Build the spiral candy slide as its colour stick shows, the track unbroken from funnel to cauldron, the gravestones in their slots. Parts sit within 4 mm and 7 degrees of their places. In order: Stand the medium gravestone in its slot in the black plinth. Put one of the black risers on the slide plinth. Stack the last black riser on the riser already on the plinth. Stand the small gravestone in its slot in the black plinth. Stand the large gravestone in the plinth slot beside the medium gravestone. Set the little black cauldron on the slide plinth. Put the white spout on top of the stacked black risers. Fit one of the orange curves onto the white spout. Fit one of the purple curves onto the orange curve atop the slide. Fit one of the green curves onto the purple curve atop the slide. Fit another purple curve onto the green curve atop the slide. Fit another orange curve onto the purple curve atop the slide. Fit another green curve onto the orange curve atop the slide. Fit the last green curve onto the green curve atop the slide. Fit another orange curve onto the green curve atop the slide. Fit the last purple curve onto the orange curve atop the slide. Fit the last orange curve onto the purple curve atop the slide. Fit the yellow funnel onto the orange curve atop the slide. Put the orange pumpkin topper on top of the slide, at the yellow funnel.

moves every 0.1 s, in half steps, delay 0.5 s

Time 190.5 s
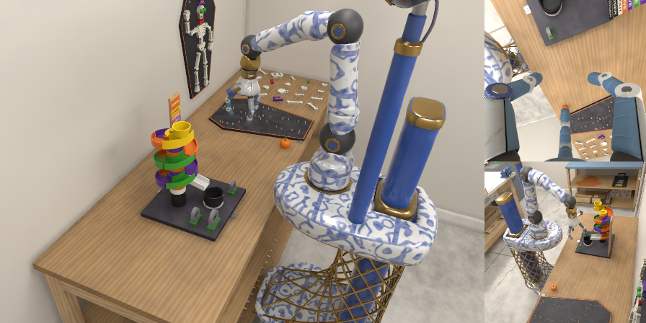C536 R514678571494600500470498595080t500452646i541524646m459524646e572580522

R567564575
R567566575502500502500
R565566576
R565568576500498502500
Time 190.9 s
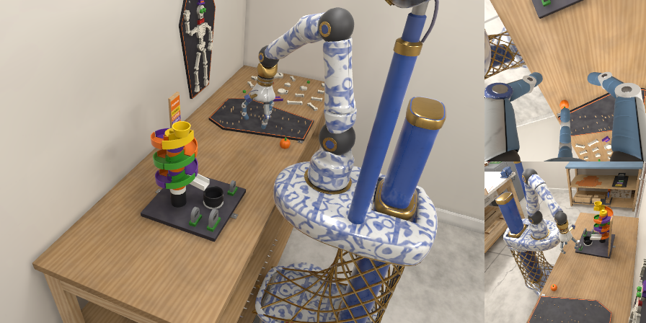C536 R530692588493600500470498595080t500452646i541524646m459524646e567582530

R565568576
R559566569502500502500
R552560560502500502500
R536546544
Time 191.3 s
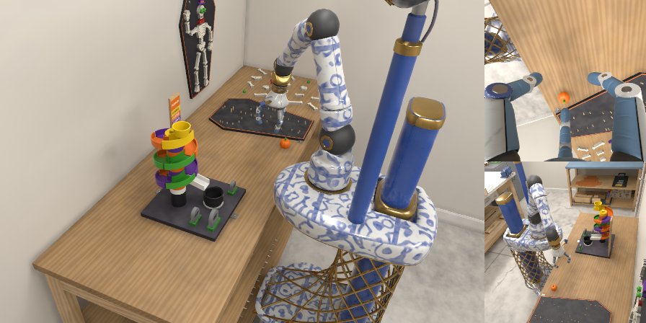C536 R545707605492600500470497595080t500452646i541524646m459524646e562588547

R521532527
R508520511
R501514504
hold
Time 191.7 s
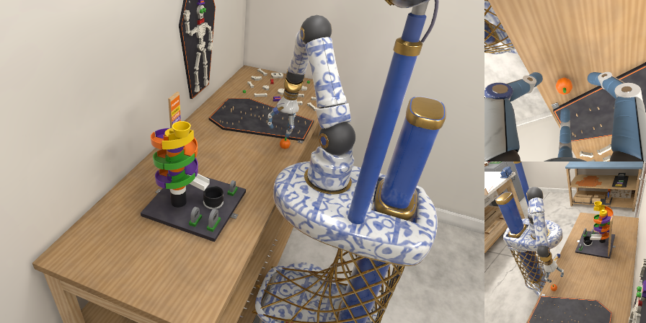C536 R557720618491600500469497595080t500452646i541524646m459524646e562596561

hold
hold
R500508502500498502500t500503500i498499500m502498500
R501518504t500505500i496498500m504497500
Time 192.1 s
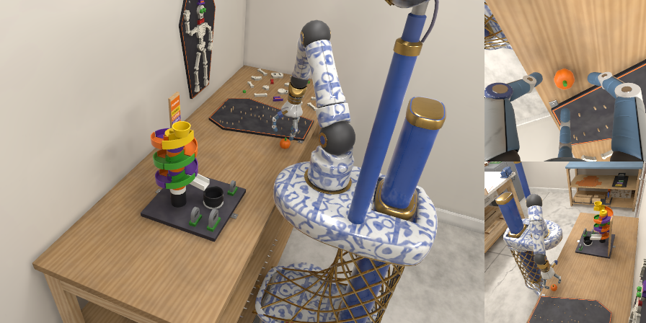C536 R562727623490600500469497595080t500452646i541524646m459524646e564602570

R503530504500498502500
R501538504500496502500t500505500i496498500m504498500
R501542504t500505500i496498500m504498500
R500542502i496498500m504498500
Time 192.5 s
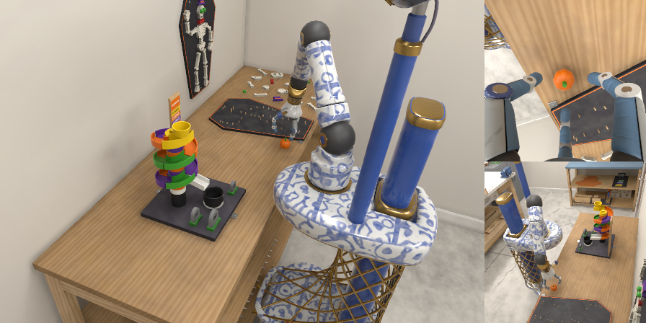C536 R562728623490599500468496595079t500452646i541524646m459524646e565603571

R500532498t500504500i496497500m504498500
R500520498t500504500i496497500m504498500
R500510500t500504500i496497500m504498500
Rt500504500i496498500m504498500
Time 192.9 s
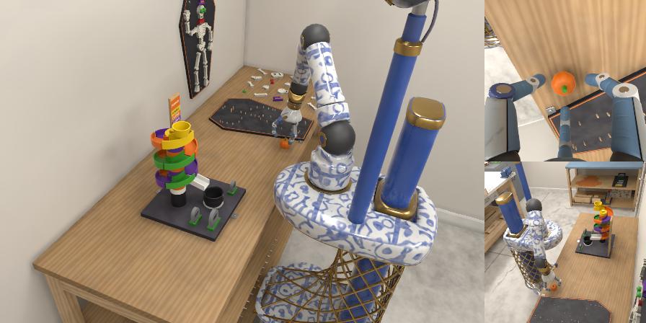C536 R562735624489599500466496594069t500458646i537522646m463521647e566606574

Rt500504500i496498500m504497500
Rt500504500i496498500m504497500
Rt500504500i496498500m504498500
Rt500504500i496498500m504498500
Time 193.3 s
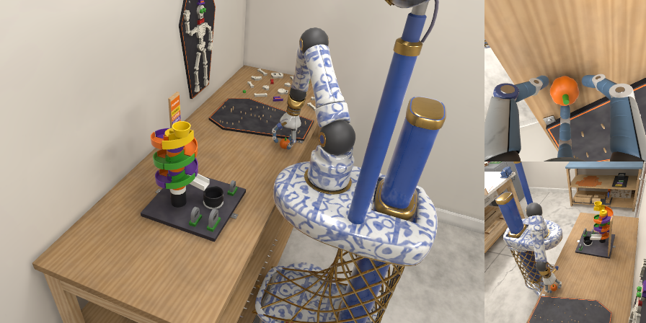C536 R562741624489599500466496594057t500464646i532518647m468518647e566611579

Rt500504500i496498500m504498500
Rt500499500i496498500m500499500
R500498500t500502499i496498498m504497498
R500488500t500509497i489493495m512493495
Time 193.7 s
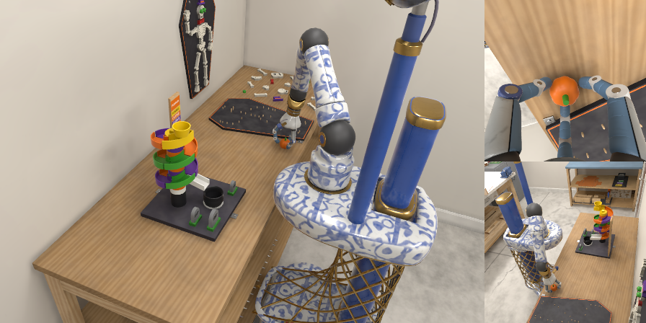C536 R562741624489599500466496594047t500469646i527516647m473515647e566611579

R498476498t500516494i482490491m520489491
R490464490500498500500t500517494i481489492m521489491
R478456480500494500500i481490492
R456442461500486500500
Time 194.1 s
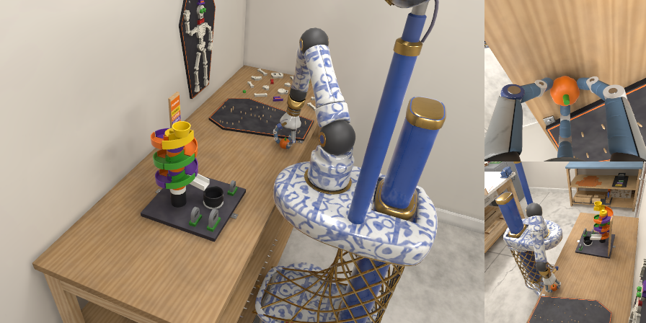C536 R562741624489599500466496594044t500469646i525514647m474515647e566611579

R439430446500480498500i481489491m519488491
R432426437500480498500
R429428436498478500500
R427430436498478500500
